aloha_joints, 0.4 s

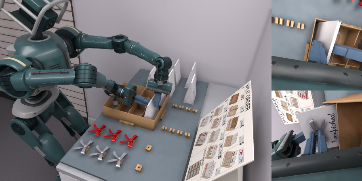R joints 100 -5 -129 96 -155 93 42, 559 17 126, 97 -14 -18, -18 3 -98, 7. L joints 95 2 -99 37 -66 82 -64, 610 13 128, -4 -25 -97, -99 13 1, 0. Torso joints 338. Base. Camera 731 -839 778, -22 80 -55, 96 27 1
[1.651, 0.032, -1.735, 0.643, -1.157, 1.430, -1.124, 0.00, 1.753, -0.092, -2.250, 1.675, -2.707, 1.616, 0.734, 0.07, 0.338, 0.000, 0.000, 0.000]

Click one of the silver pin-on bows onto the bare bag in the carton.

[1.667, 0.013, -1.727, 0.601, -1.151, 1.459, -1.140, 0.00, 1.750, -0.094, -2.251, 1.673, -2.707, 1.618, 0.736, 0.22, 0.338, 0.000, 0.000, 0.000]
